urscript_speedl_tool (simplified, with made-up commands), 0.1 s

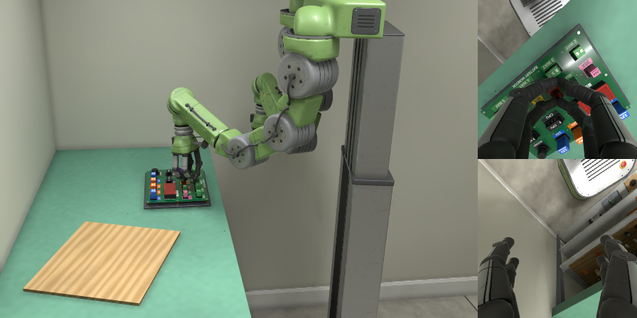R 100 762 2021, 0 100 0, -54 0 -84, 126, tips 18 -74 147, 18 74 147, -18 74 147, -18 -74 147. L -151 745 1714, 9 99 -5, -53 0 -85, 0, tips 18 7 146, 18 -6 146, -18 -7 145, -18 7 146. Base. Camera 805, 1 37 93, 100 -2 0

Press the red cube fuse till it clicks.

right: speedl(in_tool([0.000, 0.000, 0.000, 0.00, 0.00, 0.00]), a=5)
right: rq_move(0)
right: set_thumb([0.000, 0.000, 0.000])
right: set_index([0.000, 0.000, 0.000])
right: set_middle([0.000, 0.000, 0.000])
right: set_ring([0.000, 0.000, 0.000])
left: speedl(in_tool([0.025, 0.002, 0.077, 0.00, 0.00, 0.00]), a=5)
left: rq_move(255)
left: set_thumb([0.000, 0.000, 0.000])
left: set_index([0.000, 0.000, 0.000])
left: set_middle([0.000, 0.000, 0.000])
left: set_ring([0.000, 0.000, 0.000])
set_base([0.000, 0.000, 0.00])
